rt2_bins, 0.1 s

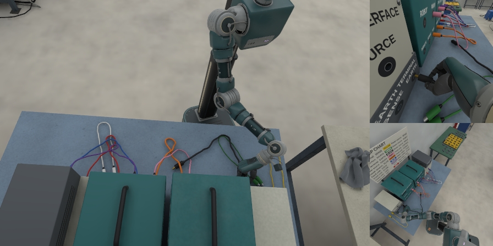R 624 -200 47, 51 -22 -83, -40 -92 -1, 6, tips 17 32 124, 15 62 125, 6 45 62, -10 43 56, -22 42 51. Base. Camera 788 -620 1108, -44 22 -87, 31 95 8

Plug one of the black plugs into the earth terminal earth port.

0 128 128 128 128 128 128 255 128 128 128 128 128 128 128 128 128 128 128 128 128 128 128 128 128 128
